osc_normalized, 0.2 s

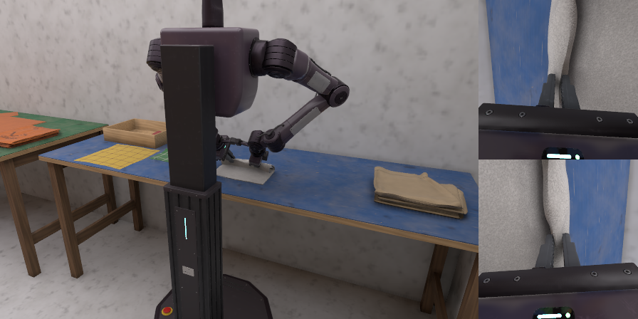R 341 -63 48, 65 21 -73, 74 0 67, 12. L 343 70 48, 65 -21 -73, -75 1 -67, 9. Base. Camera -960 -540 576, 86 38 -35, 40 -92 0

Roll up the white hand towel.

[-0.043, -0.006, -0.038, -0.001, -0.117, -0.010, 0.81, -0.041, -0.002, -0.037, -0.001, -0.112, 0.007, 0.89, 0.000, 0.000, 0.000]
